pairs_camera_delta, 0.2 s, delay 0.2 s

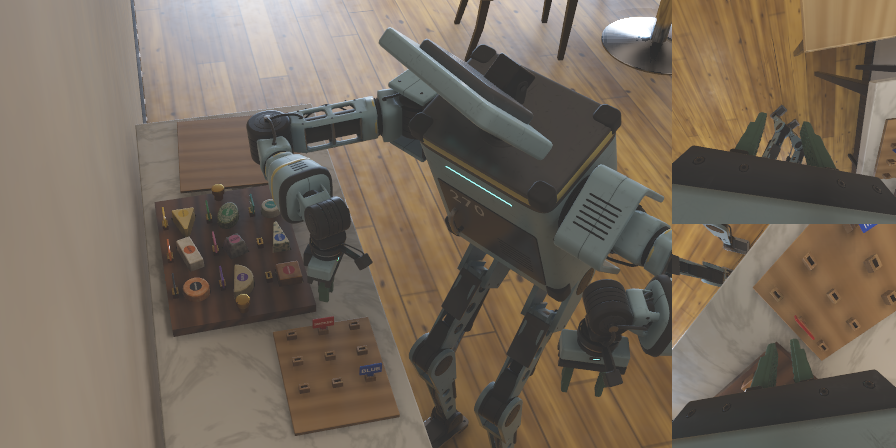R -20 141 1821, -2 73 68, -29 65 -70, 19. L 437 288 1548, -1 73 68, -99 -12 11, 48. Base. Camera 1441, 1 -73 -68

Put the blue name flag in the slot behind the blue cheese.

R: position x=+62 y=+72 z=-78 rotation rx=+0.1 ry=-14.5 rz=-13.7 | L: position x=+0 y=+0 z=+0 rotation rx=+0.0 ry=-0.1 rz=+0.1 | base forward=+0 left=+0 turn_left=+0.0
